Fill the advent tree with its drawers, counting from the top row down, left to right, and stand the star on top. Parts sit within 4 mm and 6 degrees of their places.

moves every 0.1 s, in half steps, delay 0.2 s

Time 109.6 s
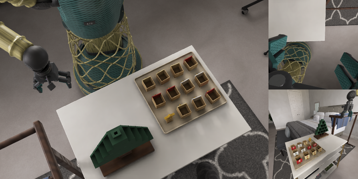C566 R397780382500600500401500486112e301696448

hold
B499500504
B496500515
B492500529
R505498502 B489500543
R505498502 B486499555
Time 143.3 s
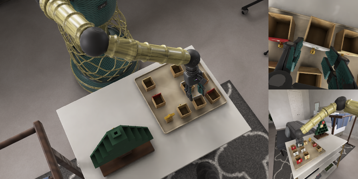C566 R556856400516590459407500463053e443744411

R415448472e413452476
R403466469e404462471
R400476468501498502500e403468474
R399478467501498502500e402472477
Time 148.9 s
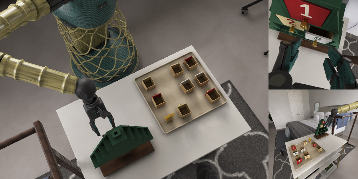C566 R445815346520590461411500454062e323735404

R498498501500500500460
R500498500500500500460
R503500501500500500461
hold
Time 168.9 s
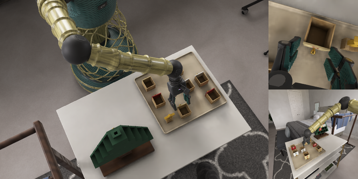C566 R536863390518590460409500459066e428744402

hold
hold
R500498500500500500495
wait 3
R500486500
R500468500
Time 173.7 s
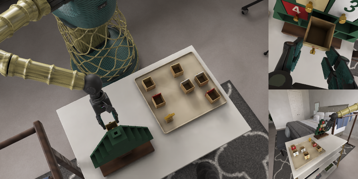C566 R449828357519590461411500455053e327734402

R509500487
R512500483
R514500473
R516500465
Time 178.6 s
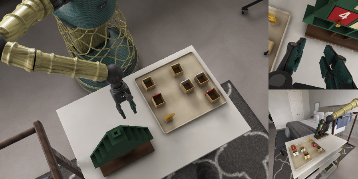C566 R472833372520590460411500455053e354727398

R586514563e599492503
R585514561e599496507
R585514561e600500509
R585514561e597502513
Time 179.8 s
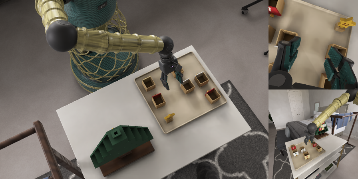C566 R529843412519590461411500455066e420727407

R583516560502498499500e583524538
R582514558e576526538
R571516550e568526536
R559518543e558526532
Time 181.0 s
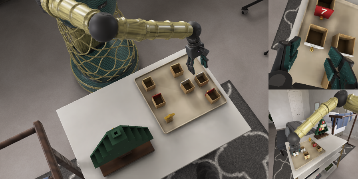C566 R562851436520590461411500455066e454738423

R499500498
hold
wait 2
R501512497
R504526494
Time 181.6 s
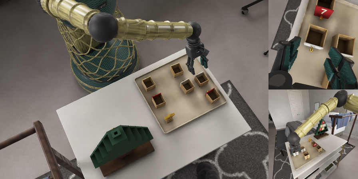C566 R562851436520590461411500455066e454738423

R505540496e515526499
R501544497498502501500e515528499
R500540500
R500530500500500500500
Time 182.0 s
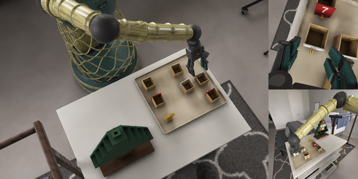C566 R562856435520590461411500455066e455741422

R500518500
hold
hold
R500498500500500500483
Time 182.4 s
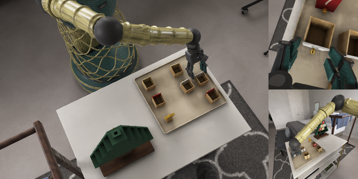C566 R562863435519590461411500455066e458745423

hold
hold
hold
hold
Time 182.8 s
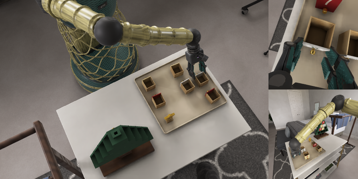C566 R562863435519590461411500455053e458745423

hold
R500484500
R498464501
R492436497e475466494
R482418491e459454489
R459420475e441446480
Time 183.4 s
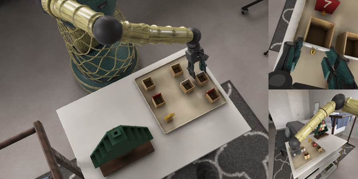C566 R562860434519590461411500455053e457742423

R434436461e424450468
R416460452e415460461
R409478446e412468461
R407488445e412474461
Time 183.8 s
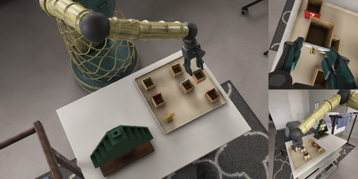C566 R554844430520590461411500455053e444732418

R405490446e410478461
R405490446e407482465
R407490445e405484469
R406490443e402486472
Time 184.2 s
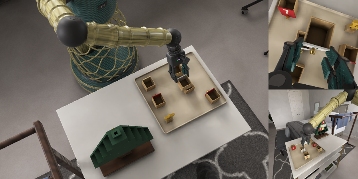C566 R536840419520590461411500455053e424725410

R406488443e401488475
R407490445e398492478
R408490447e397496481
R408488447e395498485
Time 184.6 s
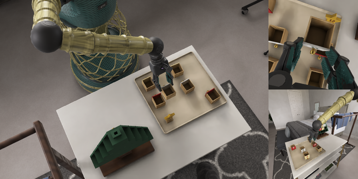C566 R515838407520590461411500455053e402722403

R407488445e394500487
R408490447e391506491
R407490445e389508496
R405488446e389512501
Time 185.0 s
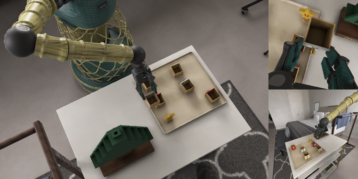C566 R492835394520590461411500455053e379722399

R405486446e389516505
R407488445498500501500e391520509
R407490445e391524513
R408490447e392528515
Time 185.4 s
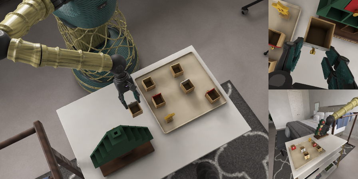C566 R471833382520590461411500455053e353725399

R408488447e393534518
R411488445e397538521
R416488445e407540523
R427490442e426536521
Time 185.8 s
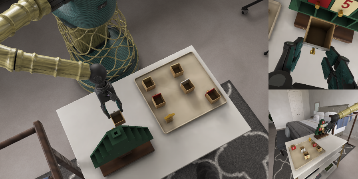C566 R453831371520590461411500454053e329732402

R445492442e449530514
R471494450
R495494462
R507496477
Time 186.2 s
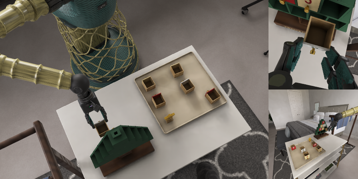C566 R434829357520590461411500454053e312741407

R508498485
R505500491
R505500496
R504498498
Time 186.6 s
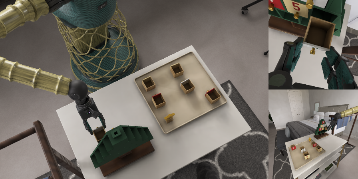C566 R434828351520590461411500455053e313740406

hold
hold
hold
R503500496
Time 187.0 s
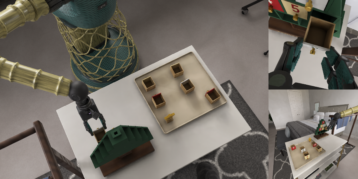C566 R434828350520590461411500455053e314740406

R505500493
R509500491
R508498489
R509498487
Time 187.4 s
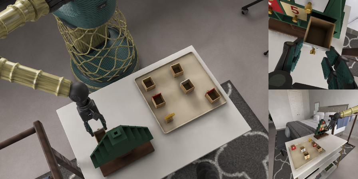C566 R435829349520590461411500455053e314740405

R509498482
R514500473
R517500467e523502487
R517500467e523504487
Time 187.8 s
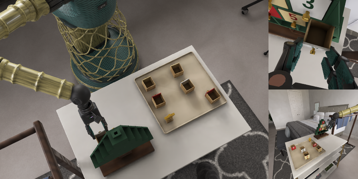C566 R437828345520590461411500455053e317739404

R515500475499500498500e520500490
R509498487
hold
hold
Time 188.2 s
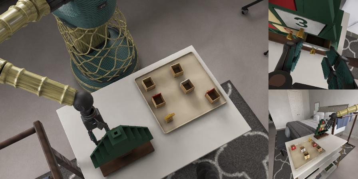C566 R441829339520590461411500455053e322739402

hold
R501500502500500500510
R501500502500500500509
hold
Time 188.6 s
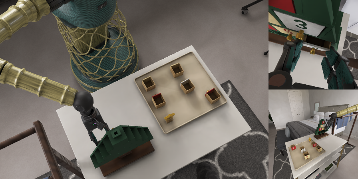C566 R441829339520590461411500455053e323739402

hold
R499498503
R493500517
R487500528
R490500525
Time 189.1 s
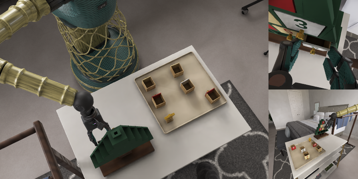C566 R441829339520590461411500455062e323739402

R496498511
hold
R501500502
R501500502501500502460
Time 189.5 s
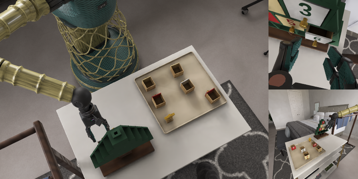C566 R438829343521590460411500455062e319739403

R501498502501500502460
R501498502500500500460
R501500502500500500460
R500500500500500500478
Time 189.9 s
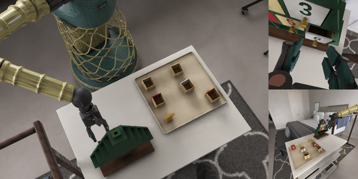C566 R438829343520590461411500455046e320738403

hold
hold
R505498496
R508500489
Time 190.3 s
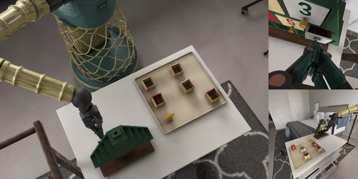C566 R438829343520590461411500455000e320739403

R510500484
R509498482
R510498484
R507500488
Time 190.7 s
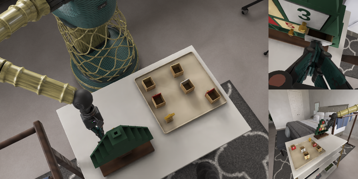C566 R440829341520590461411500455000e322738402

R505498491e503506496
hold
R501500502
R501500502
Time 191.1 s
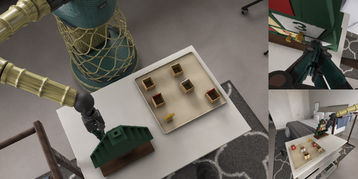C566 R441829338520590461411500455000e324738401

hold
hold
R494500514
R487500528
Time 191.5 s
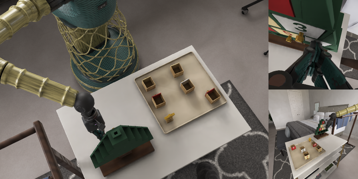C566 R441829338520590461411500455000e324738401

R488498544
R498500556500498500500
R532506560e516492497
R566510559500498500540e557478485
